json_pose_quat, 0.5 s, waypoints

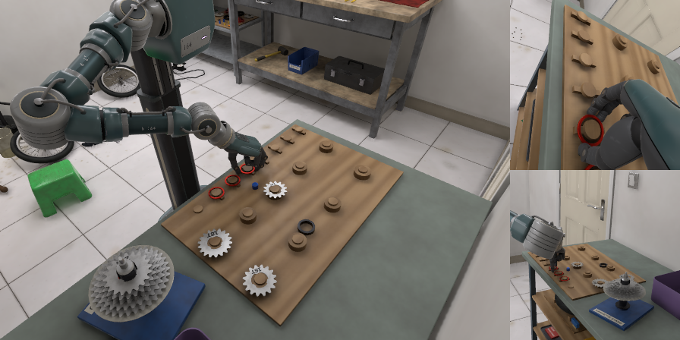R 391 -151 24, 1 0 -100, 59 81 0, 37, tips 15 21 124, 24 73 126, 6 73 125, -10 40 61, -21 40 56. Base. Camera 815 -719 653, -42 61 -67, 84 55 -4
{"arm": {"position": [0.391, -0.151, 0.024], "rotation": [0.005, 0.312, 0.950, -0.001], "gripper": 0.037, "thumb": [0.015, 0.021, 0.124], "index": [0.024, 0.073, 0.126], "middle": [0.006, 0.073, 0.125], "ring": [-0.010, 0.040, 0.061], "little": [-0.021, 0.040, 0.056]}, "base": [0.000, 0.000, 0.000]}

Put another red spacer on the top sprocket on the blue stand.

{"arm": {"position": [0.393, -0.182, 0.063], "rotation": [0.004, 0.322, 0.947, 0.000], "gripper": 0.022, "thumb": [0.015, 0.029, 0.123], "index": [0.023, 0.068, 0.125], "middle": [0.006, 0.068, 0.124], "ring": [-0.010, 0.040, 0.057], "little": [-0.021, 0.041, 0.052]}}
